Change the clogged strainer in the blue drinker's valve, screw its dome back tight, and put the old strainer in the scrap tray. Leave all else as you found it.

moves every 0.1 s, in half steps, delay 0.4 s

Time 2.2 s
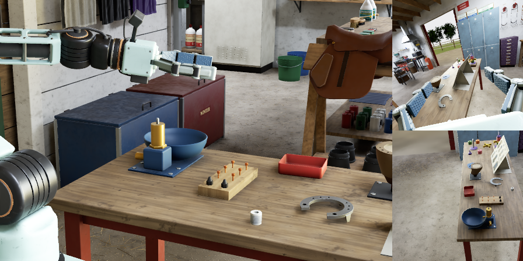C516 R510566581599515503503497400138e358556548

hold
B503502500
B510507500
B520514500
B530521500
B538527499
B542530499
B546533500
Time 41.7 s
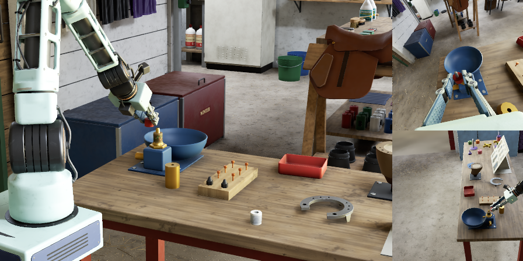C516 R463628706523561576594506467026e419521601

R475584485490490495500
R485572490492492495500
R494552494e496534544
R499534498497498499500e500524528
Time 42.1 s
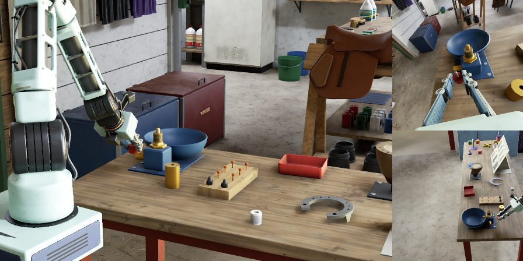C516 R453647698518562577597504474026e414525611

R500516500e501512513
Re500504504
hold
hold
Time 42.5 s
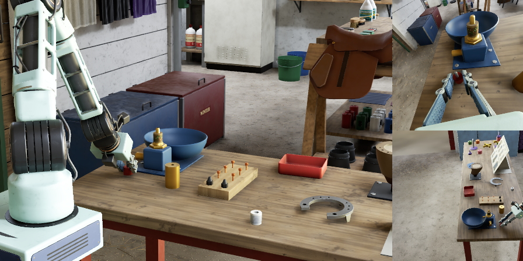C516 R450661696516564575598500479026e410534623

R500504500500502500528
hold
hold
R500498500
hold
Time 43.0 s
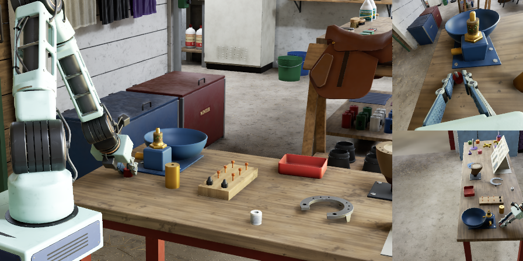C516 R450662696516565575598500479026e410536625

hold
hold
hold
R499480494499502503500
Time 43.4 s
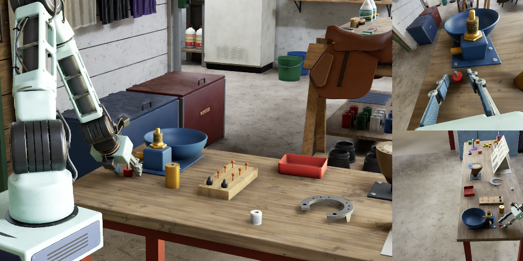C516 R450662696516565575598500478053e410536625

R500456488500504504500
R503432493502508508500
R511418507501512509500
R527420526500512507500
R542426538498510504500
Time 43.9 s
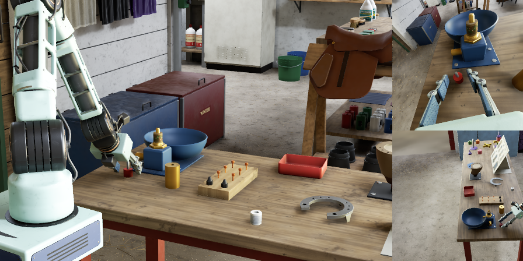C516 R450661696516565574598501478054e410534623

R558436537496508498500
R565442533496506493500
R557460524498504492500
R541476517498502492500
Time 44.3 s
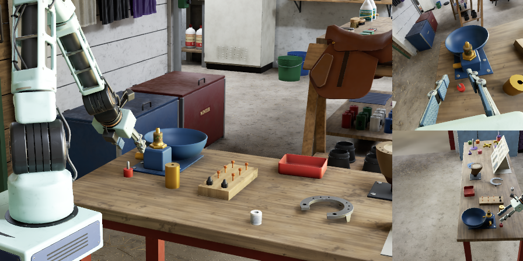C516 R454642698519565573595507470054e414524607

R522490510
hold
hold
hold
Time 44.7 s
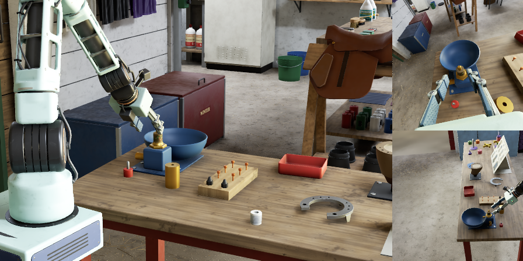C516 R466632705525567570594501466054e420521602

hold
hold
R502512508
R506526517
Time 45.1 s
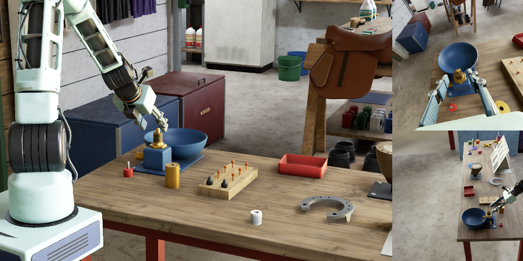C516 R468631706525567570594500466054e421521603

R509534523
R507530524
R506524522
R507520519
R506512510
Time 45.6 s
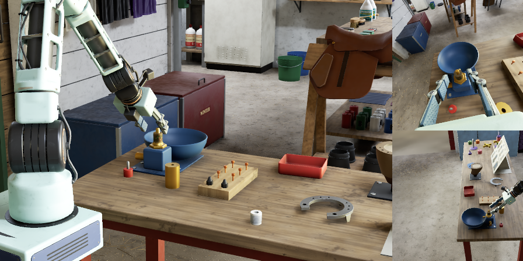C516 R469634707526567570594500466054e420523607

hold
hold
R499500498500502500469
hold
